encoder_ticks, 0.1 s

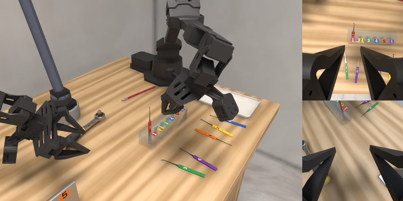R joints 63 -2 133 15 4 169, 245 -92 94, 30 65 -70, 88 -47 -5, 66. L joints 43 44 43 23 113 52, 362 91 146, -50 -3 -87, -7 100 1, 30. Camera 670 -325 491, -56 64 -53, 75 66 0
2770,2020,3559,2216,2095,3965,66,2534,2543,2537,2309,3339,2640,30

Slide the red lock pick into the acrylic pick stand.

2770,2020,3559,2216,2095,3965,66,2538,2535,2528,2289,3339,2642,30
